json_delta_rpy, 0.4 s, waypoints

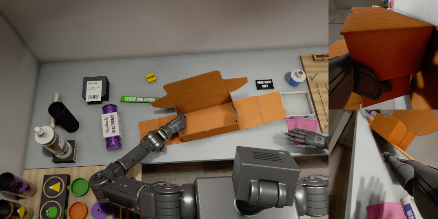R 331 -379 852, 10 17 -98, 49 85 19, 25, tips 49 86 63, 22 119 83, 4 129 86, -15 121 83, -33 101 75. L 498 147 839, 78 -17 -60, -5 94 -33, 0, tips 13 -31 104, 18 -41 105, 3 -41 104, -12 -40 102, -24 -41 92. Base. Camera -39 188 2113, 42 3 -91, -4 -100 -5

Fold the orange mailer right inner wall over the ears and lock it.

{"right": {"position": {"x": 64.1, "y": 12.9, "z": -21.8}, "rotation": {"roll": 0.1, "pitch": 0.1, "yaw": 3.1}, "thumb": {"thumb_x": -1.9, "thumb_y": 0.7, "thumb_z": -0.2}, "index": {"index_x": -0.1, "index_y": 1.6, "index_z": -1.6}, "middle": {"middle_x": 0.1, "middle_y": 0.2, "middle_z": -0.2}, "ring": {"ring_x": -0.2, "ring_y": 0.6, "ring_z": -0.7}, "little": {"little_x": -0.4, "little_y": 1.8, "little_z": -2.5}}, "left": {"position": {"x": 2.3, "y": -1.1, "z": -3.3}, "rotation": {"roll": 0.3, "pitch": -1.5, "yaw": 0.0}, "thumb": {"thumb_x": 4.3, "thumb_y": -29.2, "thumb_z": -15.9}, "index": {"index_x": -2.8, "index_y": 18.5, "index_z": -9.8}, "middle": {"middle_x": 0.9, "middle_y": 5.2, "middle_z": -2.8}, "ring": {"ring_x": 3.1, "ring_y": 7.9, "ring_z": -4.1}, "little": {"little_x": 1.0, "little_y": 2.0, "little_z": -1.0}}, "base": {"forward": 0.0, "left": 0.1, "turn_left": 0.0}}
